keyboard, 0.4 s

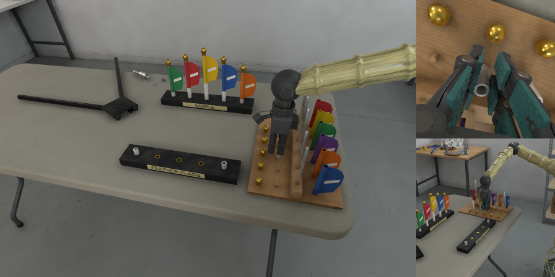R 197 595 616, 0 100 0, 24 0 97, 16. Camera 1394, -3 66 75, 100 5 0

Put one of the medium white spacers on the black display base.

> a6 r48 x16
